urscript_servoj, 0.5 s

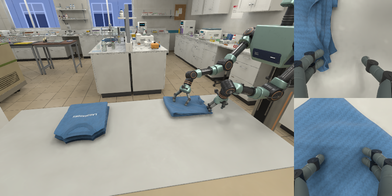R joints 41 -12 44 12 -57 44, 710 -27 825, 44 38 -82, 72 -69 7, 80, tips 0 -49 145, 12 48 147, -12 48 146. L joints 18 -6 87 19 -110 7, 486 110 833, -11 -39 -91, -99 3 11, 80, tips 0 49 145, 12 -48 147, -12 -49 146. Torso joints 736. Base. Camera 1102 918 1412, -12 -87 -48, -99 14 -1
servoj([0.7154, -0.2174, 0.7715, 0.2070, -0.9878, 0.7681]) # right
rq_move(93) # right
set_thumb([0.000, -0.049, 0.145]) # right
set_index([0.012, 0.048, 0.147]) # right
set_middle([-0.012, 0.048, 0.146]) # right
servoj([0.3183, -0.1019, 1.5225, 0.3284, -1.9257, 0.1307]) # left
rq_move(93) # left
set_thumb([0.000, 0.049, 0.145]) # left
set_index([0.012, -0.048, 0.147]) # left
set_middle([-0.012, -0.049, 0.146]) # left
set_torso([0.736])
set_base([0.000, 0.000, 0.0000])

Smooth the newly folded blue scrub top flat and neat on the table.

servoj([0.7206, -0.2157, 0.7512, 0.2070, -0.9790, 0.7654]) # right
rq_move(96) # right
set_thumb([0.000, -0.048, 0.146]) # right
set_middle([-0.012, 0.047, 0.147]) # right
servoj([0.2900, -0.1046, 1.5551, 0.3266, -1.9410, 0.1336]) # left
rq_move(95) # left
set_thumb([0.000, 0.049, 0.146]) # left
set_middle([-0.012, -0.046, 0.147]) # left
